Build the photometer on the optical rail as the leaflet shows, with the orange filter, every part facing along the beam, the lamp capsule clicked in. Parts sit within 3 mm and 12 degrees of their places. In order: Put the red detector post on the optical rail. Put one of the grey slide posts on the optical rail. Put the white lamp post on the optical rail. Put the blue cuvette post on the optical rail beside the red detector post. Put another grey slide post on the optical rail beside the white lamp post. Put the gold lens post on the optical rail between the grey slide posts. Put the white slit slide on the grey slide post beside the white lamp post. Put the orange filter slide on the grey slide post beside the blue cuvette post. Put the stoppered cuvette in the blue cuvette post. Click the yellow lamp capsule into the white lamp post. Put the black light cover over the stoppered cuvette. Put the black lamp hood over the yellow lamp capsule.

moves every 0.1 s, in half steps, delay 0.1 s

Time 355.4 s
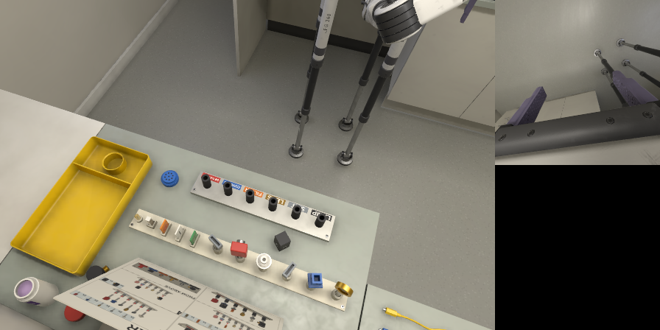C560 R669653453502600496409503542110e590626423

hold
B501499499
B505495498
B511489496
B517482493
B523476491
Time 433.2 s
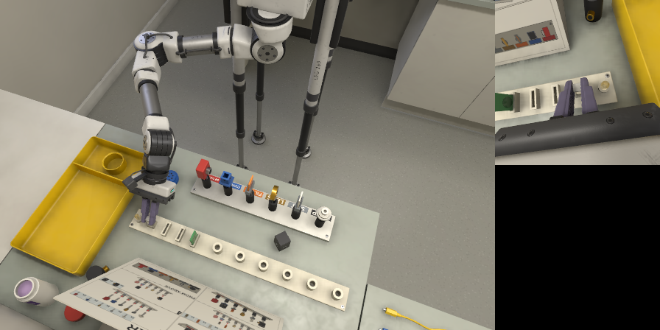C560 R428713330476574437406500535012e425672455

R507454504
R521444509
R550440521
R574442533
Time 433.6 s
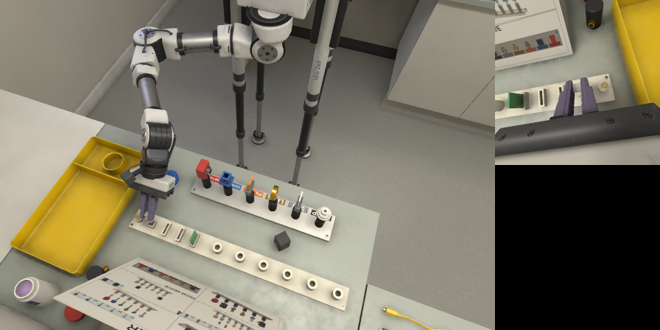C560 R430705331476574437406500535012e424668456

R591448541
R595454542500502500500
R598458543
R598458543
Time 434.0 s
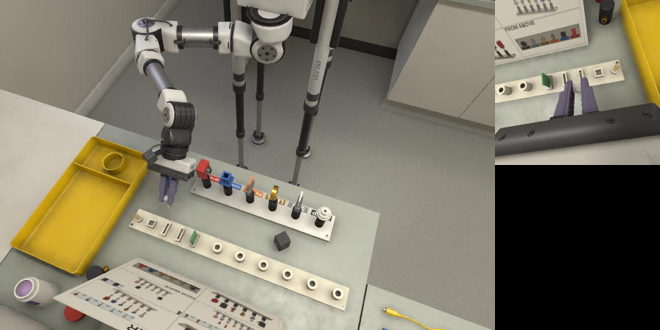C560 R447695338476574437406500535012e425661458

R598456543
R599456542e507452479
R599458542
R593464542
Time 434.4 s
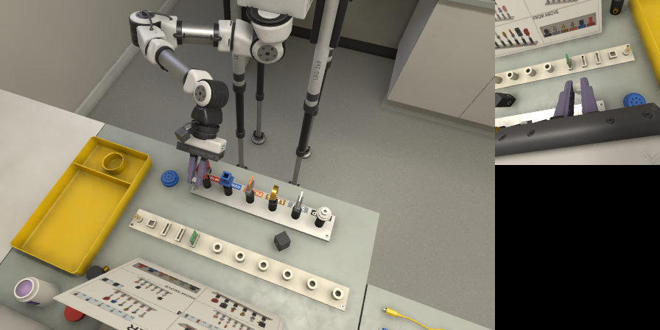C560 R466686347476574437407500536012e426653455

R574484533
R552502523
R528508511
hold
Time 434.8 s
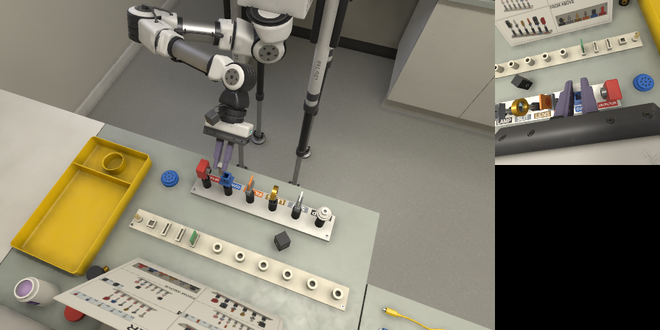C560 R481682354476574437407500536012e427647450

hold
hold
R500512500
R500524500
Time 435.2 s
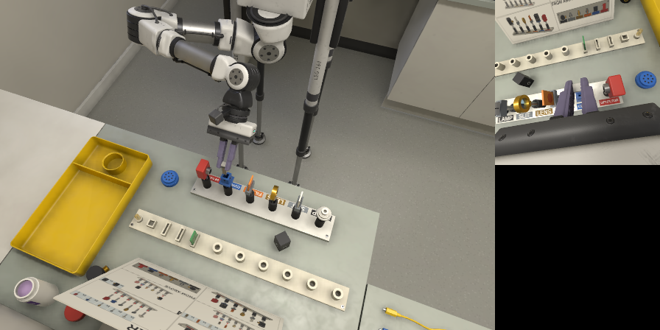C560 R482682354476574437407500536012e427647449

R500532500
R500532500
R502536499
R502536499
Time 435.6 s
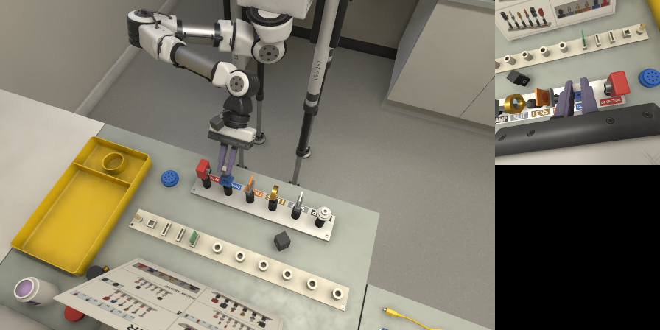C560 R482689354476574437407500536012e427649449

R500524500
hold
hold
R500502500502500499500
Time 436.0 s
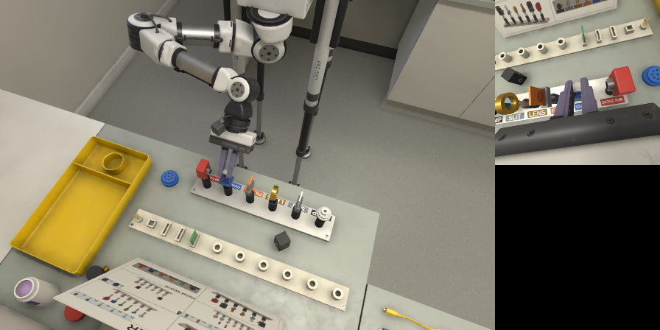C560 R483692354476574437407500536012e426651448

hold
hold
R500500500500500500514
hold
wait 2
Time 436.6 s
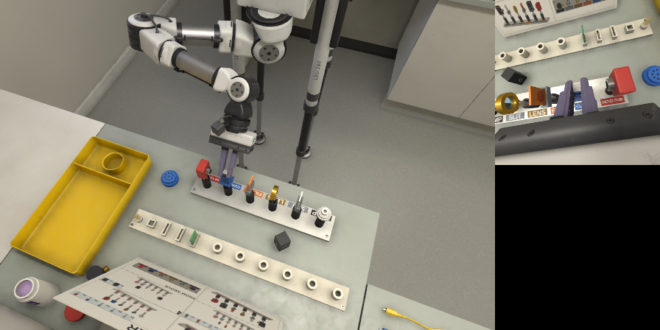C560 R483692354476574437406500535012e426651448

hold
hold
R498486501
R496460499
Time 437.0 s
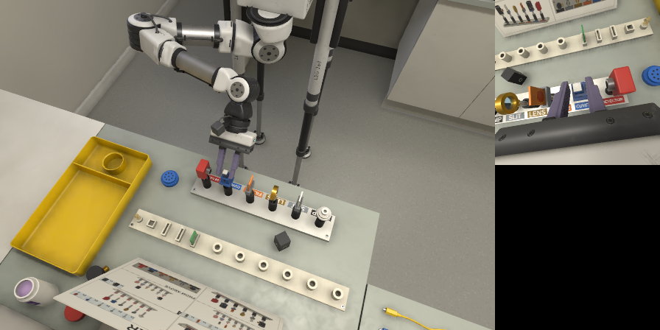C560 R483692354476574437406500535026e426651448

R475452493502500499505
R439470484504500499500
R408500476505502496500
R395522474505502496500
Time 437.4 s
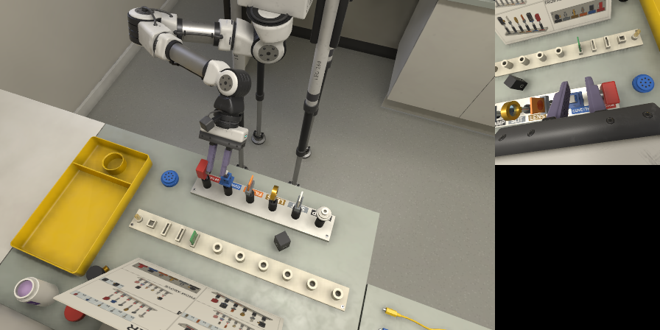C560 R475685352476575439407500536030e426650452

R397532473506500498500
R397536475506500498500
R397536475506500498500
R397536475506500498500
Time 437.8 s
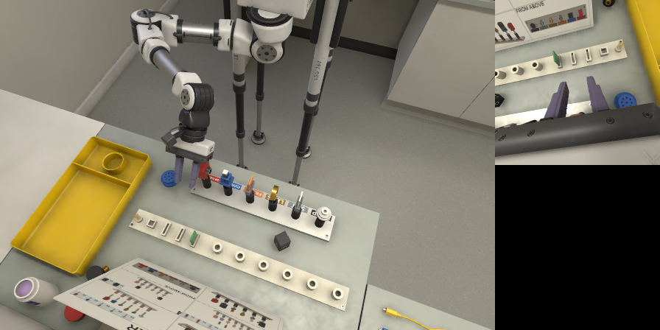C560 R454692347478579442407500536031e425657460

R397536475506500498500
R397536475
R402540476504502499500
R409550478506502498500
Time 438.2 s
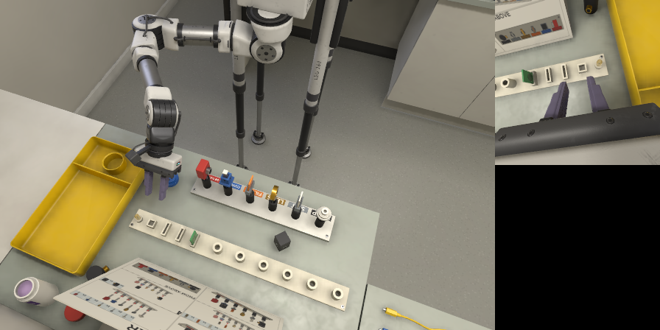C560 R433699342479581445407500536031e425662461

R430554480
R455554490502500499500
R482540495
R496520499
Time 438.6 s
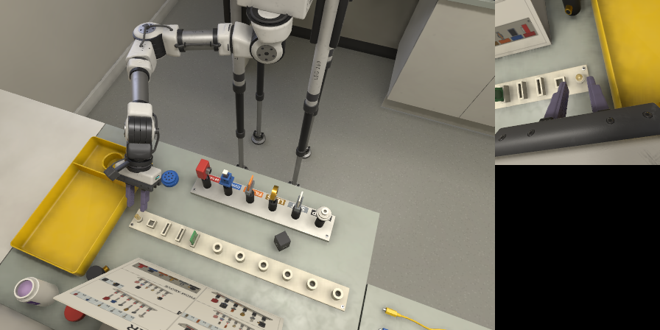C560 R420710339480583448407500536031e425668459

hold
hold
R497516490
R493530481
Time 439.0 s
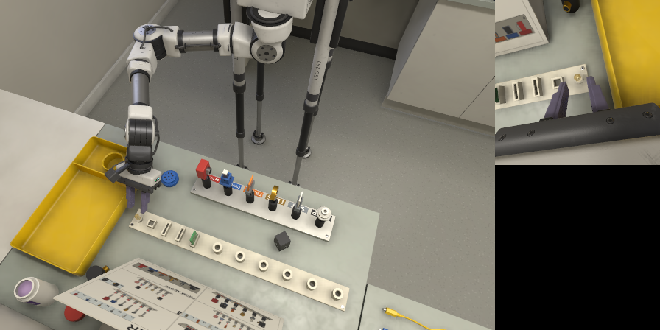C560 R420711339480583448407500536031e425669459

R491538476
R492532479
R496520487
hold
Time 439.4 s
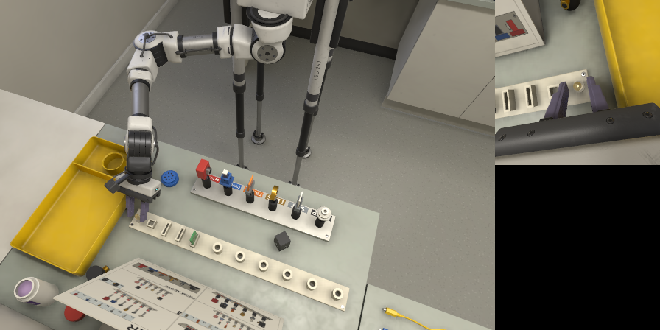C560 R418718334480583448407500536031e425672456

hold
R499498502500500500494
hold
R500500500
hold
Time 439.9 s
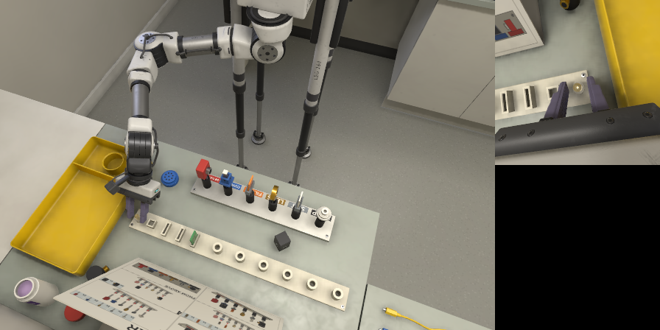C560 R418718334480583448407500536029e425673455

R500500500500500500494
hold
R500500500500500500494
hold
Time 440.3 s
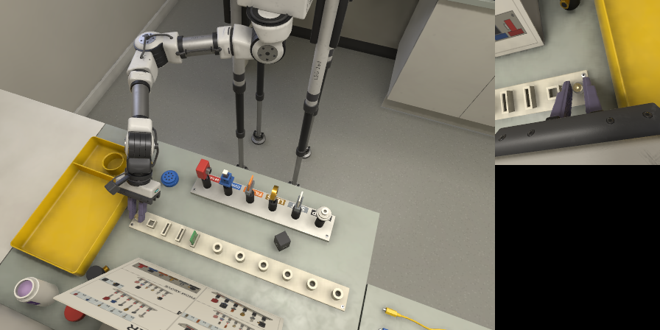C560 R418718334480583448407500536019e425673455

R500500500500500500496
hold
R500498500500500500496
R500486500
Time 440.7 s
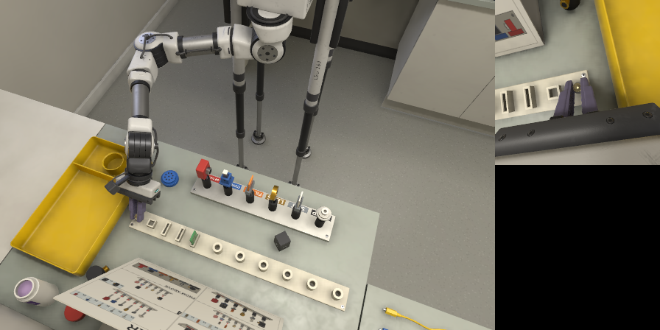C560 R418718334480583448407500536012e425673455

R504470499
R521454494
R546448487
R575454479
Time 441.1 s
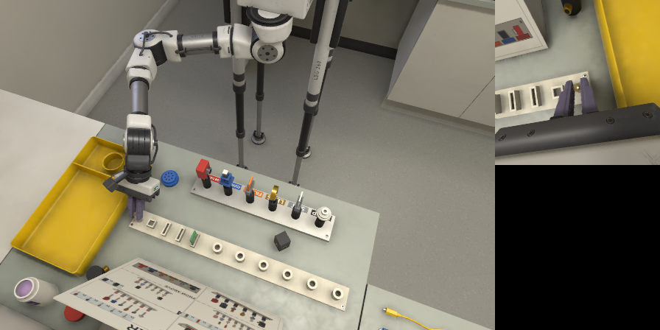C560 R420713334480583448407500536012e425670455

R596466473
R606474470
R608478471
R608480471
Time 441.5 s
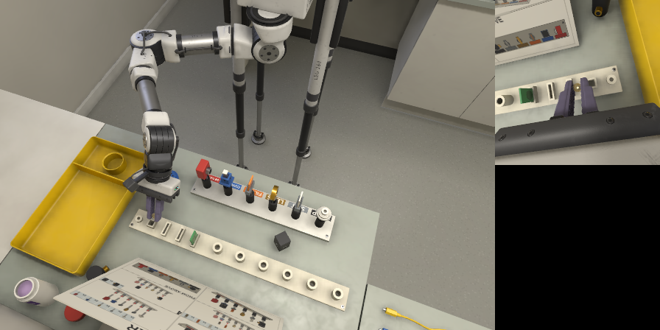C560 R437705329479583448407500536012e425665447

R608480471
R610480469
R608478469
R610478469
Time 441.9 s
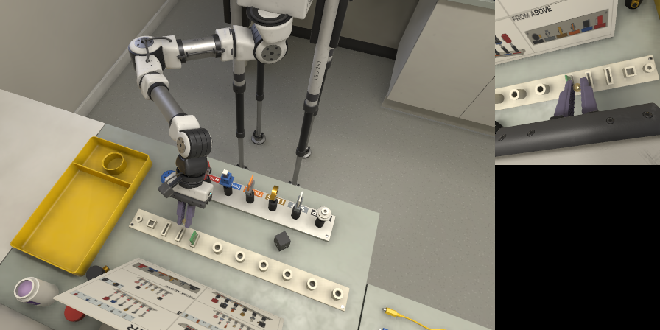C560 R459701323479583448407500537012e428660433

R608478471
R608480471
R609480473
R610480477
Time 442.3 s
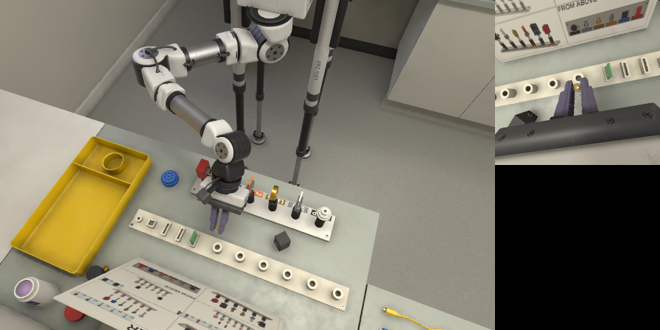C560 R481697317480583447407500536012e435656417

R612482485
R610484493
R613484503
R612486512
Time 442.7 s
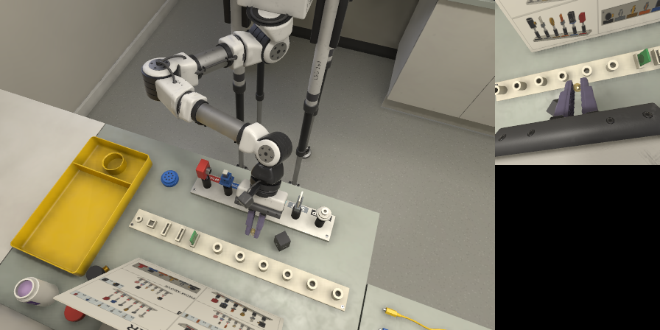C560 R504693314480583447407500536012e445652402

R612488522
R609492531
R607494538
R601496546
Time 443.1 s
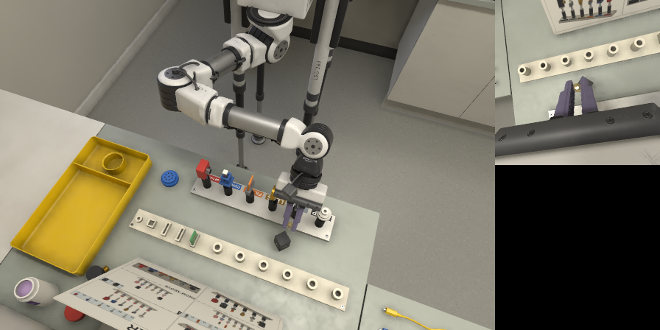C560 R526691318480583447407501536012e458648390

R593498550
R573500544501500502500
R551500531
R525500516
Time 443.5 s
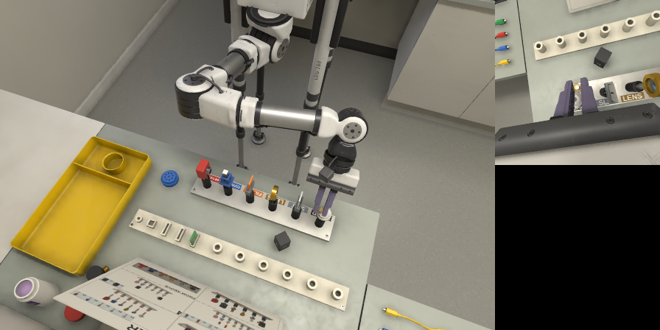C560 R545690327480582447407500536012e469646382

R508500506
hold
hold
hold
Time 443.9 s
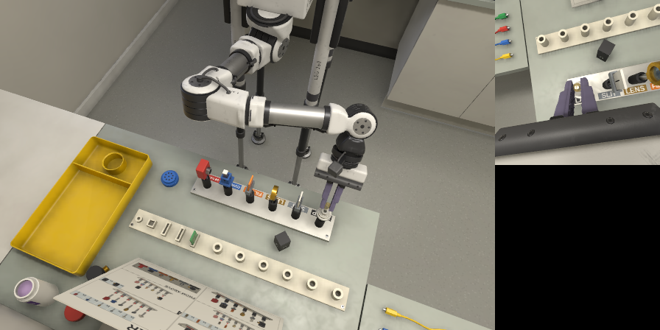C560 R548690329479582447407500536012e472645381

R502512499500500500490
R504522499
R504524499
R502518499
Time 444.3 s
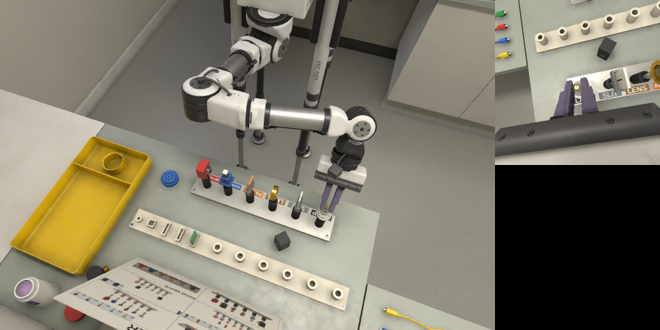C560 R548693329479583448407500536012e472646380

R500516500
R498516501
R499514498
R499516498
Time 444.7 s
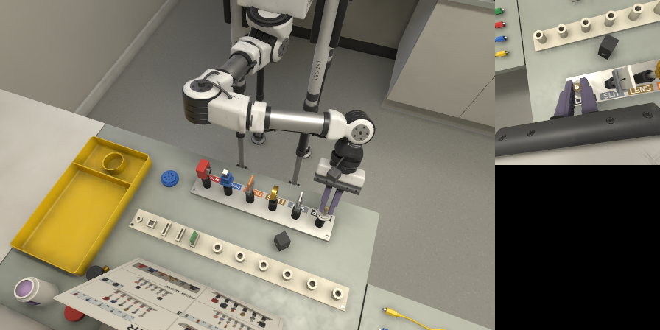C560 R548696329479582447407500536012e472647380

R499520496502500499500
R497524497
hold
hold
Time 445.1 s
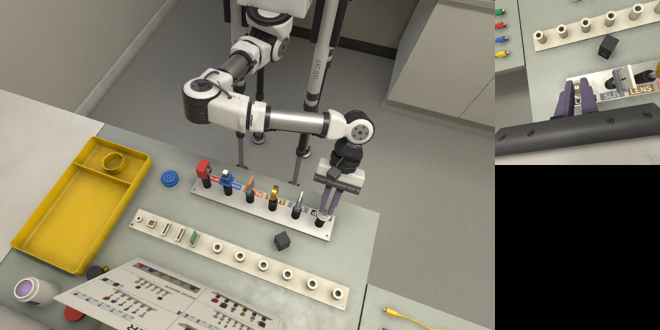C560 R548696329479582446407500536012e472648380

R499514496
R499506498
R500496500
R501490502
R500488500
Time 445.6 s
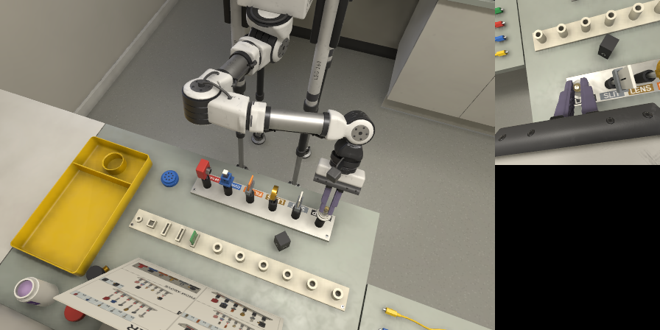C560 R548696329479583448407500536012e472648380

hold
R500498500
hold
hold
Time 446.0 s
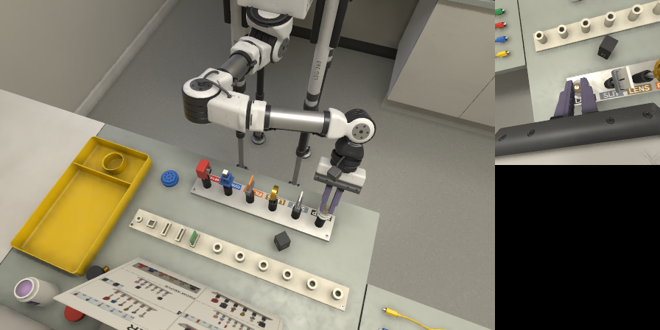C560 R548694329480583448407500536012e472647380

R500506500
R500512500500500500515
hold
hold
hold
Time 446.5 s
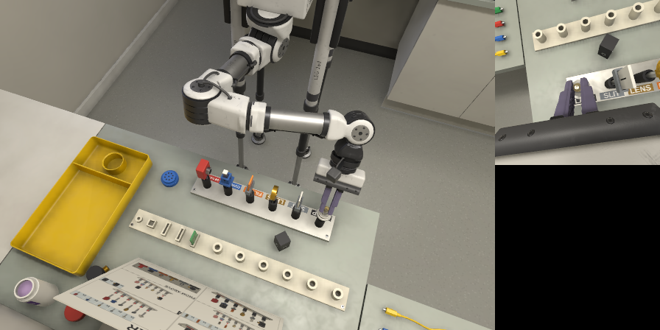C560 R548696329479583448407500536014e472647380

hold
hold
R500496500
R500476500
R497454497502502499531
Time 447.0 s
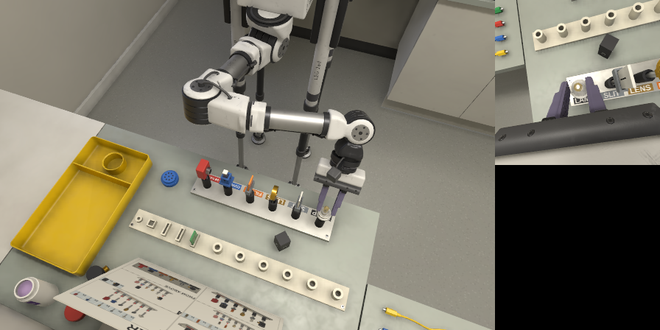C560 R548695329480583448407500536027e472647380

R489454484507510496500
R483472470513520494500
R476502461518528491500
R474522462518530491500
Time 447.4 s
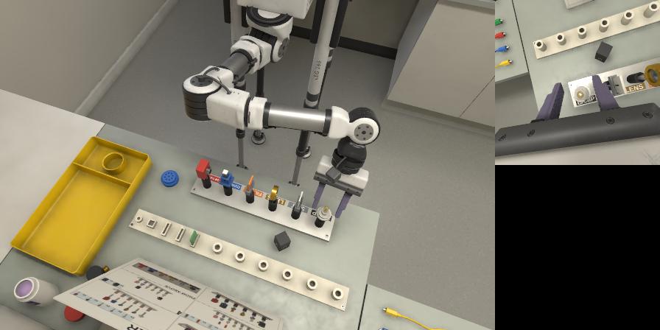C560 R546688325478586455411500545055e473645380

R472534466518530489500
R469536471518528489500e499510498
R464536475517530487500e493498504
R461532480516530485500e489504505
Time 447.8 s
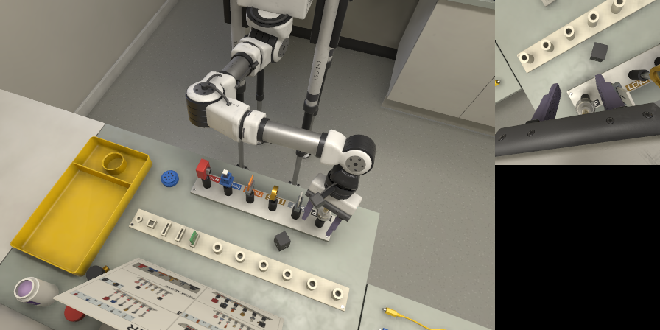C560 R540695319477593472421500562058e474648379

R461534486516530483500
R459536489514530484500
R459534493514530484500
R455532496514530484500
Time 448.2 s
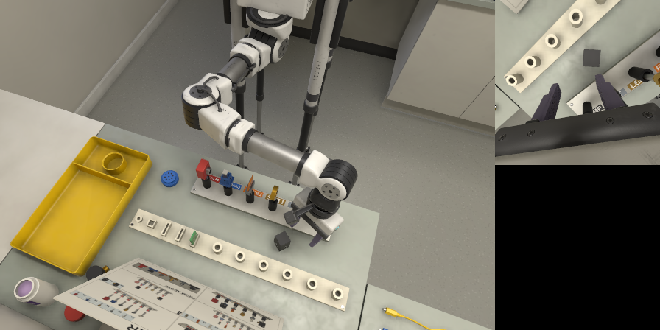C560 R532702316483598486436500577058e471651380

R455532502512528482500
R457530504510526483500
R466524504508520485500
R476516503505514490500
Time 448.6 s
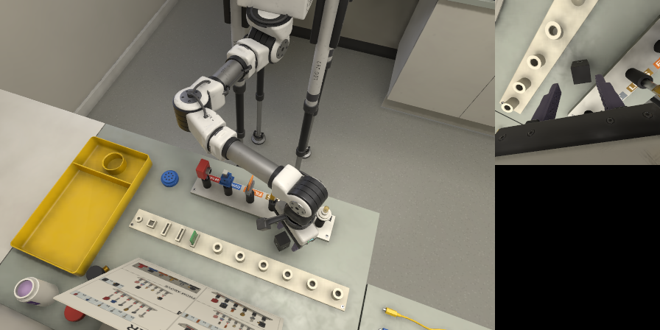C560 R523708316494600497452500588058e465658382

R488508501503508495500
hold
R500500500
hold
hold
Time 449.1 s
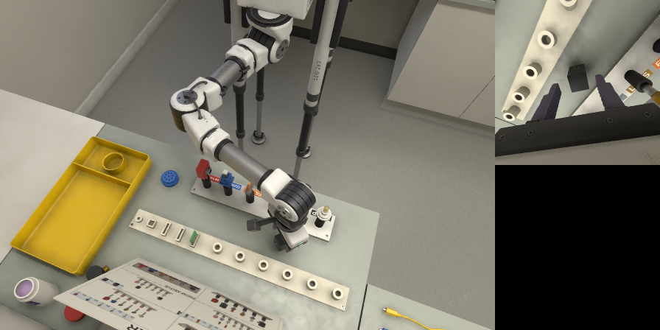C560 R521709316497600499457500590058e462660384

R502522501
R503544503499498502500
R503554503
R501546502
R500528500
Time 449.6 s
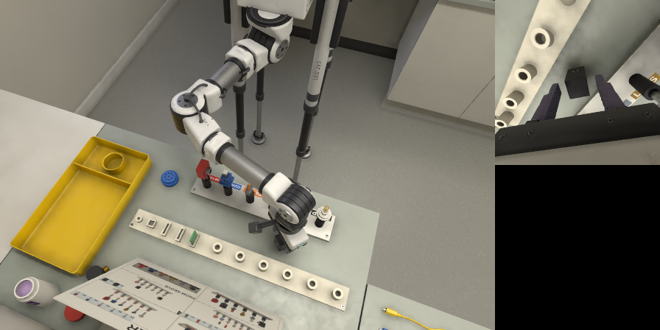C560 R521716317496600498456500590058e462663384

hold
R500500500
R500500500500500500494
hold
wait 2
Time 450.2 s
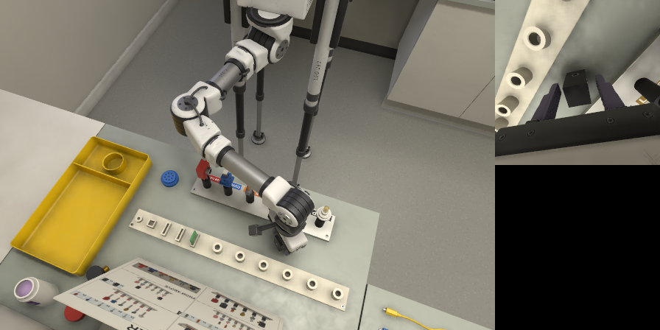C560 R521720317496600498456500590058e462665384

R500500500500500500494
hold
R500500500500500500494
hold
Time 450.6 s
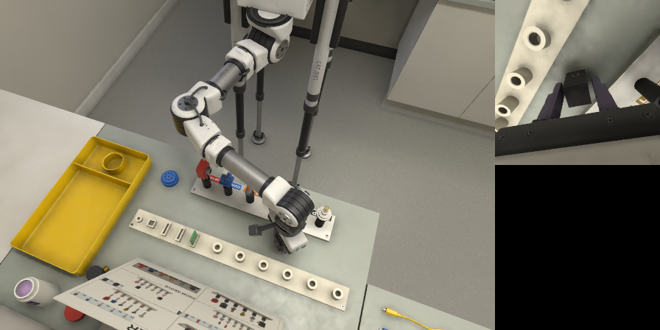C560 R521720317496600498456500590045e462665384

R500500500500500500494
hold
R500500500500500500494
hold
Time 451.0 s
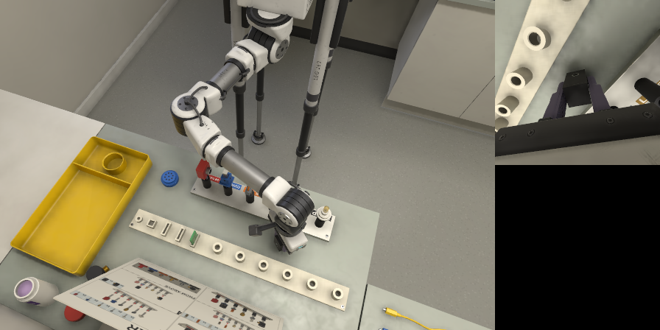C560 R521720317496600498456500590033e462665384

R500496500
R498480501
R496460501500498500494
R489430505500496500500
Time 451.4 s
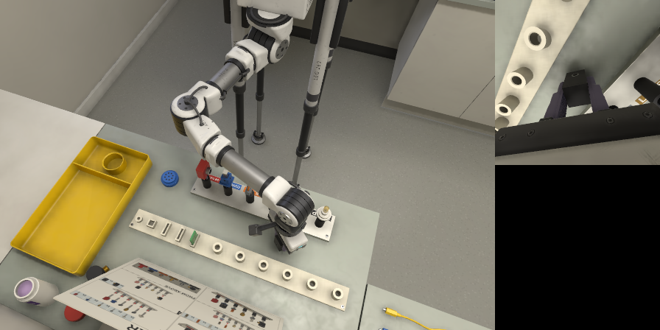C560 R521718317496600498456500590031e462664384

R477408509500492500500
R459402518500484500500
R441410525502476499500
R427422535502470499500e453448553
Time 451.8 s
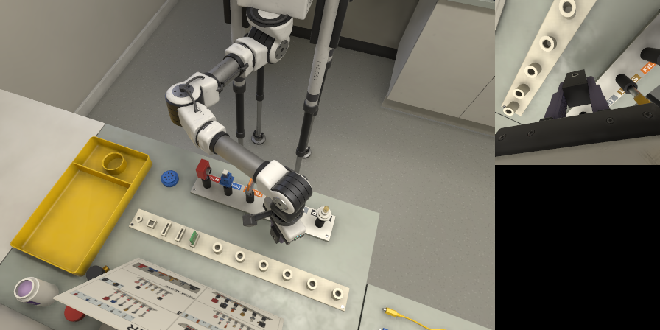C560 R517702319496600498451500587031e459656387

R421432545502466499500e446450565
R421444560500462500500
R426452569500460500500e442468581
R433464577502460499500e444466589
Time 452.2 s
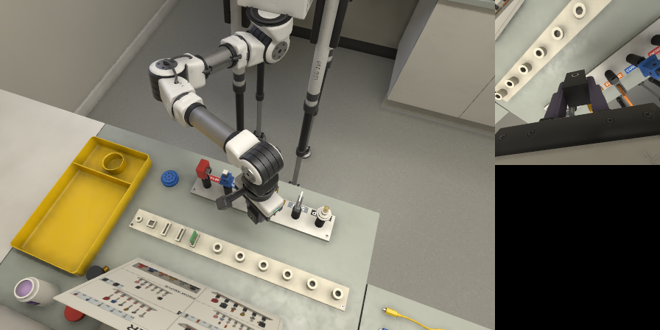C560 R502688328497600497432500573031e449647399

R439472584502460499500e449476590
R446480588502460499500e450498587
R452486588500462500500e457496589
R465494573502470499500e469482582
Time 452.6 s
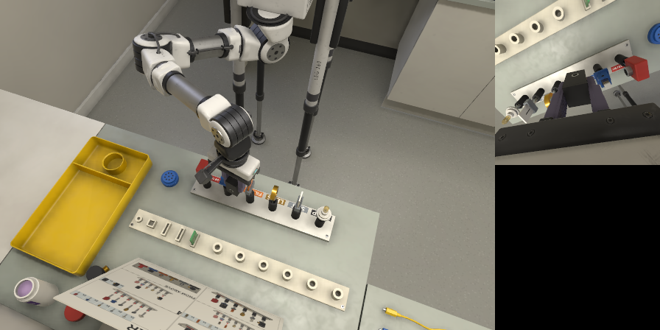C560 R489682344498600496414500551031e438643417

R476498555502478499500e482484561
R489500528
R496500509
R500500500500500500500
